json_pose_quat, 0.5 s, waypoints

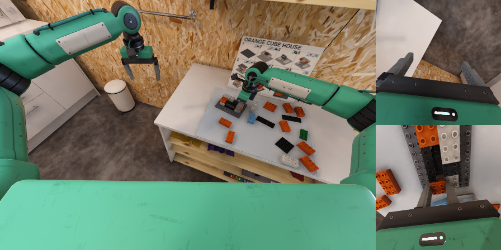R 621 -286 53, 1 0 -100, 82 -57 0, 30. L 619 200 235, 0 0 -100, 0 100 0, 110. Base. Camera 125 2 575, 57 1 -82, 1 -100 0
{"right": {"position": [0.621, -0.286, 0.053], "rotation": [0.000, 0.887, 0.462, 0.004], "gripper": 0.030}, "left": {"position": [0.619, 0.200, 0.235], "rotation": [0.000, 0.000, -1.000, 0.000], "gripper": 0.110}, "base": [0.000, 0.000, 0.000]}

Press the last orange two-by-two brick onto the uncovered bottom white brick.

{"right": {"position": [0.621, -0.286, 0.051], "rotation": [0.000, 0.890, 0.456, 0.000], "gripper": 0.043}, "left": {"position": [0.620, 0.200, 0.235], "rotation": [0.001, 0.000, -1.000, 0.000]}}
